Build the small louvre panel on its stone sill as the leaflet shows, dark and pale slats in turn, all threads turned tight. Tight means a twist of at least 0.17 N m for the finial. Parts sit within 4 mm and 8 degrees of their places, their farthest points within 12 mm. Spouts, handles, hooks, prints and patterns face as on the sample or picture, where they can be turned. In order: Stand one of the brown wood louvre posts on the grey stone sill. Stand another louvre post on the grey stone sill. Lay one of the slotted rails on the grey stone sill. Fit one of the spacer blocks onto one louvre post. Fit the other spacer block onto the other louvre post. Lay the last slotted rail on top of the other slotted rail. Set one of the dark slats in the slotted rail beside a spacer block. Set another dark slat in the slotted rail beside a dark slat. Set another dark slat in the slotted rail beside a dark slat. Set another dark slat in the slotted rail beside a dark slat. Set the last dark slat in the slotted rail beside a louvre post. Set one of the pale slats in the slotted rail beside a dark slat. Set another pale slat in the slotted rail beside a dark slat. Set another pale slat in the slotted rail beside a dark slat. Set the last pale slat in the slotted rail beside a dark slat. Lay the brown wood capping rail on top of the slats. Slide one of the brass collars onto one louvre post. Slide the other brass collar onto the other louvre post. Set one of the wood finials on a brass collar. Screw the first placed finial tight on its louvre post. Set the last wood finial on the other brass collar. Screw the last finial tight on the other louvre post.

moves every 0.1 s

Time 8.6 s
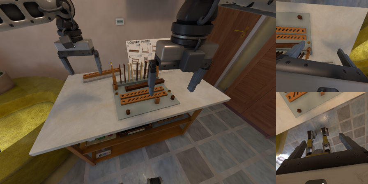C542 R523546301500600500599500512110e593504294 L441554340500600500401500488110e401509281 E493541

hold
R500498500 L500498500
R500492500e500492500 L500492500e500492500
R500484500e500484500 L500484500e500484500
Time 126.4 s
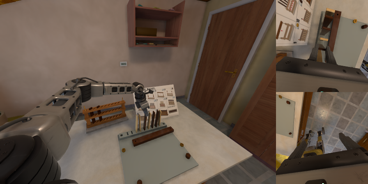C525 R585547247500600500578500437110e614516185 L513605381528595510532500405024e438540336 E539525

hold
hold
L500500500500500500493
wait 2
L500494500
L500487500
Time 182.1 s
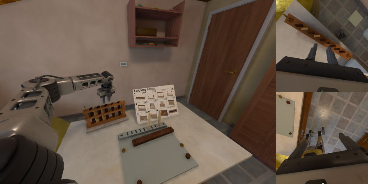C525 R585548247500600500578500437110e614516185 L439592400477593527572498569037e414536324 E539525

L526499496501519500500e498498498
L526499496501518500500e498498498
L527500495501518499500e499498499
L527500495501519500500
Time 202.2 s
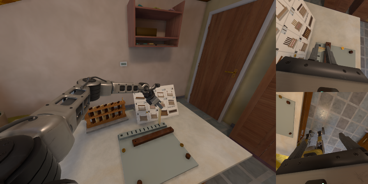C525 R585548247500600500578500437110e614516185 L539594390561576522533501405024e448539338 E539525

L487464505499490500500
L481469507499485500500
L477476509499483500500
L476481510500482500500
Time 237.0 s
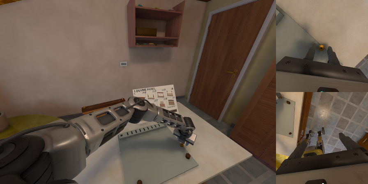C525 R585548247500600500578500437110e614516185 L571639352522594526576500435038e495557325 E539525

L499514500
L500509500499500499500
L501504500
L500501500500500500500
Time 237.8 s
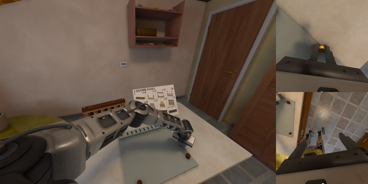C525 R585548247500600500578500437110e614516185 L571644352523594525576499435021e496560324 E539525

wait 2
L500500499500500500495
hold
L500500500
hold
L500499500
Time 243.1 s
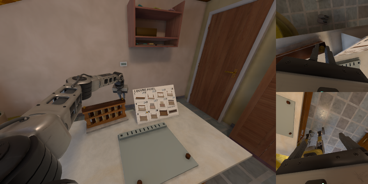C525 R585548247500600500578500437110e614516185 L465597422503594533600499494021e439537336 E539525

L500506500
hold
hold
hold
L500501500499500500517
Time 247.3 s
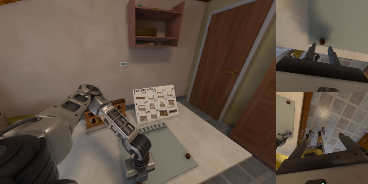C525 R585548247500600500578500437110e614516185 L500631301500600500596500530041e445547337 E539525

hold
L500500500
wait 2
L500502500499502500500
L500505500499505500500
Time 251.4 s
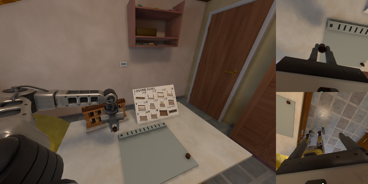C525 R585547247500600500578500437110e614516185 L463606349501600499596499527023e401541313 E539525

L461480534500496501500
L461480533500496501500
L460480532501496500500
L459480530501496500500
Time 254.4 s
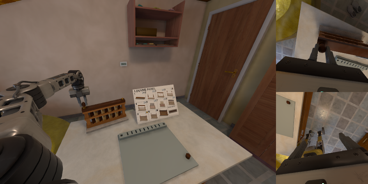C525 R585547247500600500578500437110e614516185 L401593389500600500590500544023e405539317 E539525

L500506500
L500506500
L500505500
hold
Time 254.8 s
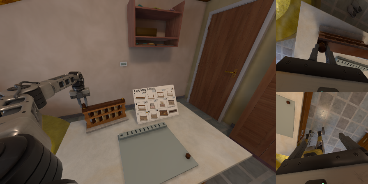C525 R585547247500600500578500437110e613516185 L401595389500600500590500545023e405539317 E539525

hold
hold
L500502501500517500504
L500502501500535500500
L500502500500548500500
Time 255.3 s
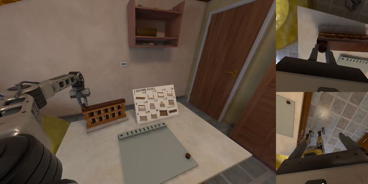C525 R585548247500600500578500437110e614516185 L401595389500600500596500529023e405539317 E539525

L500502500500554500500
L500502501500557500500
L500502501500558500500
L500502500500558500500
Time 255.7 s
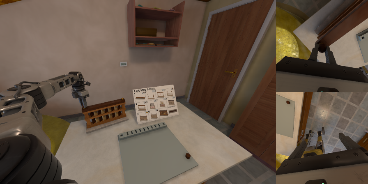C525 R585547247500600500578500437110e614516185 L401595389499600500583501444023e405540317 E539525

L500502500500558500500
L500502500499558500500
L500502501499557500500
L500502501499557500500
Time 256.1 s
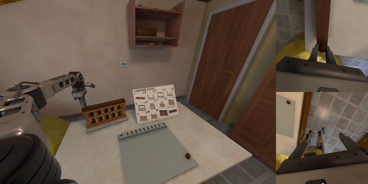C525 R585547247500600500578500437110e614516185 L401595389499600500514500401023e405540317 E539525

L500502500499558500500
L500503500500558500500
L500503500500557500500
L500502500499552500500
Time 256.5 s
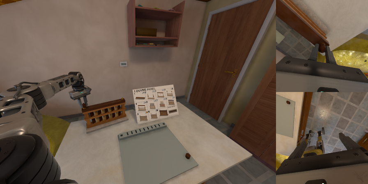C525 R585547247500600500578500437110e613516185 L401595389500600501436500423023e404540317 E539525

L500502500499543500500
L500502500500526500500
L500502500500510500500
hold
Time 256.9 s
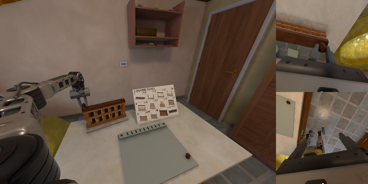C525 R585547247500600500578500437110e614516185 L401595389500600501411500455023e404540317 E539525

hold
L500501500
hold
hold
hold
L500500500
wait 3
L500500500500500500511
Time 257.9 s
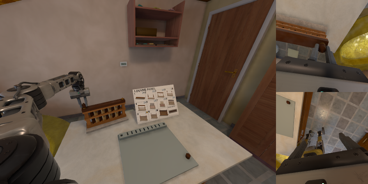C525 R585547247500600500578500437110e614516185 L401595389500600500411500455025e405540317 E539525

hold
hold
L500501500500488500500
L500502500500470500500
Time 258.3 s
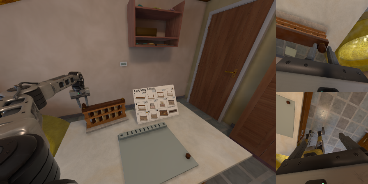C525 R585547247500600500578500437110e614516185 L401595389500600500414500449034e405540317 E539525

L500502500500455500500
L500501500500447500500
L500500500500444500500
L500500500500443500500
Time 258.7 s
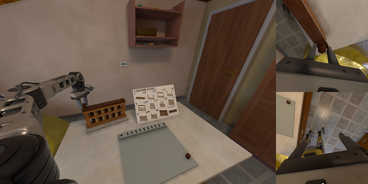C525 R585547247500600500578500437110e614516185 L401596389499600500470500405034e405540317 E539525

L500500500500443500500
L500500500500443500500
L500500500501443500500
L500500500501444500500
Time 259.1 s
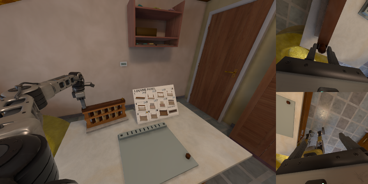C525 R585547247500600500578500437110e614516185 L401596389500600500551500414034e405540317 E539525

L500500500500444500500
L500500500500443500500
L500500500500443500500
L500500500500443500500
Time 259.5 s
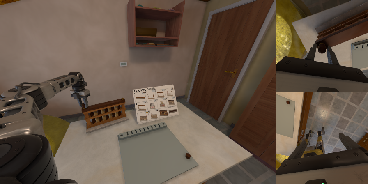C525 R585547247500600500578500437110e614516185 L401596389500600500598500480034e405540317 E539525

L500500500500443500500
L500500500500443500500
L500500500500443500500
L500500500500443500500
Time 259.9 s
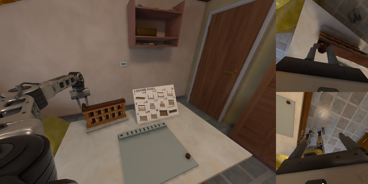C525 R585547247500600500578500437110e614516185 L401596389500600500580500560034e405540317 E539525

L500500500500443500500
L500500500500443500500
L500500500500443500500
L500500500500443500500
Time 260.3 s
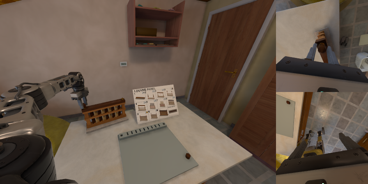C525 R585547247500600500578500437110e614516185 L401596389500600500509500600034e405540317 E539525

L500500500500443501500
L500500500500444501500
L501500500500446500500
L501500500500450499500
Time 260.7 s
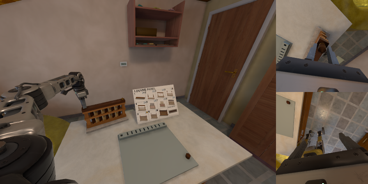C525 R585547247500600500578500437110e614516185 L401595389500600500427500568034e405541317 E539525

L500500500500464500500
L500500500500483500500
hold
L500500500500500500484
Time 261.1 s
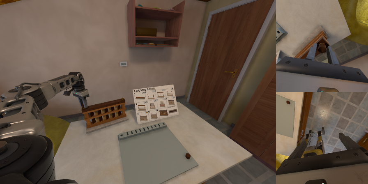C525 R585547247500600500578500437110e614516185 L401595389500600500413500549029e405541317 E539525

hold
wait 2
L500500500500501500492
L500500500500512500500
L500500500500531500500
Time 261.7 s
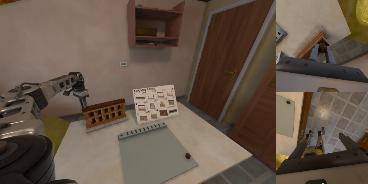C525 R585547247500600500578500437110e614516185 L401595389500600500416500555023e405541317 E539525

L500500500500546500500
L500500500500553500500
L500501500500556500500
L500501500500557500500
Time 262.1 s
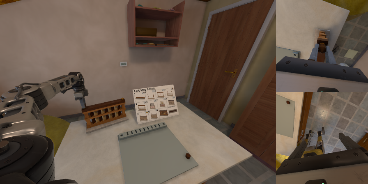C525 R585547247500600500578500437110e614516185 L401596389500600500465500594023e405541317 E539525

L500501500500557500500
L500501500500557500500
L500501500500557500500
L500501500500557500500
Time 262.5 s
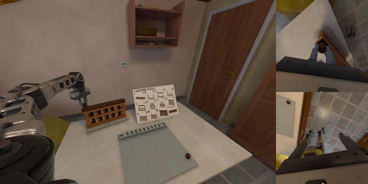C525 R585547247500600500578500437110e614516185 L401596389500600500555500583023e405541317 E539525

L500501500500557500500
L500501500500557500500e499498499
L500501500500557500500
L500501500500557500500
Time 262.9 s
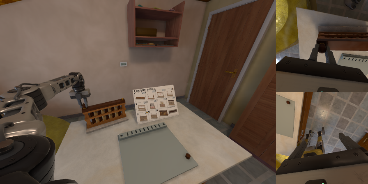C525 R585548247500600500578500437110e614516185 L401596389499600500599501514023e404541317 E539525

L500501500499557500500
L500501500499556500500
L500501500499556500500
L500501500500557500500
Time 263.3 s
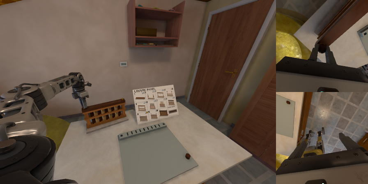C525 R585548247500600500578500437110e614516185 L401596389499600500577501437023e405541317 E539525

L500501500499557500500
L500501500499557500500
L500501500499557500500
L500501500500557500500
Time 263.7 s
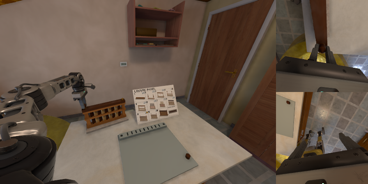C525 R585548247500600500578500437110e614516185 L401596389500600500505500400023e405541317 E539525

L500501500500557500500
L500501500499557500500
L500501500499555500500
L500501500500551500500
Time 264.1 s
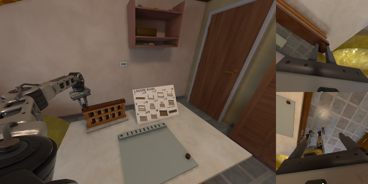C525 R585548247500600500578500437110e614516185 L401596389500600500430500429023e405541317 E539525

L500501499500536500500
L500501500500517500500
L500501500
hold
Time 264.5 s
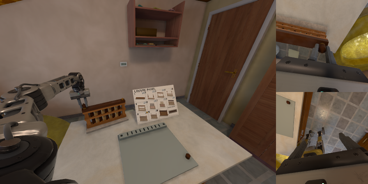C525 R585548247500600500578500437110e614516185 L401596389500600500410500456023e405541317 E539525

L500501500500499501511
hold
hold
L500500500500487500500
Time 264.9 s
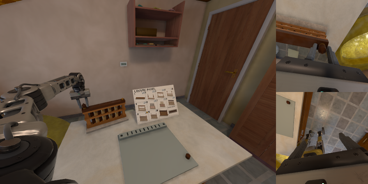C525 R585548247500600500578500437110e614516185 L401597389499600500410500456034e405541317 E539525

L500500500500468499500
L500500500500454499500
L500500500500447500500
L500500500500444500500
